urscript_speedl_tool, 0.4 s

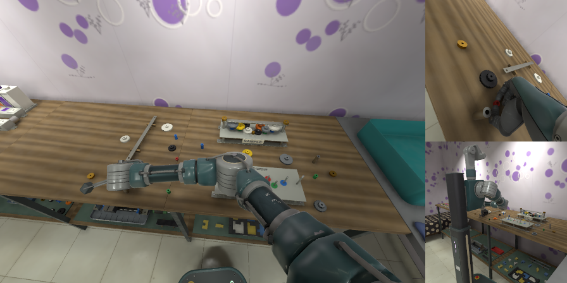R -318 597 317, -1 100 0, -41 0 91, 2, tips 17 34 105, 18 58 107, 6 43 71, -10 40 63, -21 39 57. Base. Camera 591, 0 74 67, 100 0 0

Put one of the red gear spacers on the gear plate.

speedl(in_tool([-0.008, -0.005, -0.048, 0.00, 0.00, -0.01]), a=5)
rq_move(255)
set_thumb([0.000, 0.000, 0.000])
set_index([0.002, -0.002, 0.000])
set_middle([0.000, 0.000, -0.010])
set_ring([0.000, 0.000, -0.007])
set_little([-0.001, 0.000, -0.007])
set_base([0.000, 0.000, 0.000])
